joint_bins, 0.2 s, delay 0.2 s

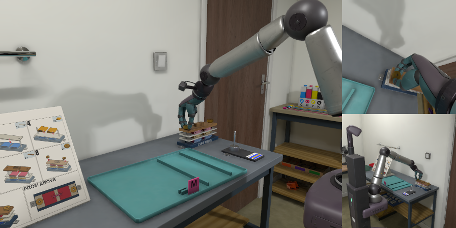R joints -19 29 -22 89 5 27 10, 650 18 88, 0 0 -100, 98 -19 0, 19, tips 15 29 124, 23 63 126, 6 61 125, -10 43 56, -22 42 51. Torso joints 408. Base. Camera -50 785 355, 70 -68 -21, -70 -72 0

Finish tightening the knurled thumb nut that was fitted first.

118 131 118 127 124 131 144 8 128 128 128 128 128 128 128 128 128 128 128 128 128 128 128 128 128 128 128
